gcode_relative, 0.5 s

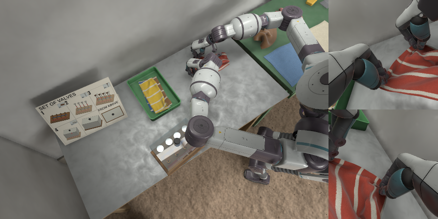R 793 -329 22, 0 0 -100, 99 11 0, 0, tips 19 47 154, 25 65 155, 4 60 154. L 757 -167 54, 1 0 -100, -99 17 -1, 0, tips 20 -50 153, 30 -60 154, 5 -61 154. Base. Camera 520 630 1268, 23 -36 -91, -91 -42 -6

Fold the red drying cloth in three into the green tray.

T1 G91 G1 X-0.6 Y-0.3 Z24.2
